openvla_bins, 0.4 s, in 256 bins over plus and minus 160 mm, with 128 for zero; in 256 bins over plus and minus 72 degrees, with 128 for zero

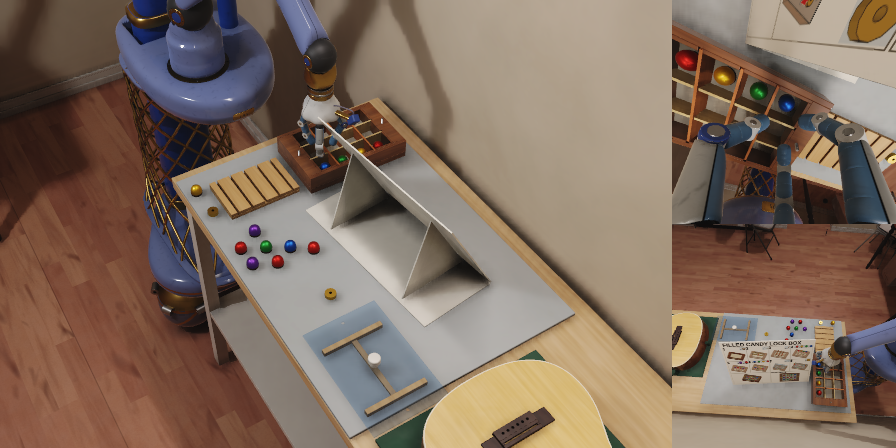R -34 -189 1990, 1 68 73, -90 32 -29, 38, tips 0 -28 147, 23 14 147, -23 14 147. Base. Camera 1441, 0 -68 -73

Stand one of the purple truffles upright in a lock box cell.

71 120 132 128 126 126 79 128 128 128 128 128 128 128 128 128 128 128 128
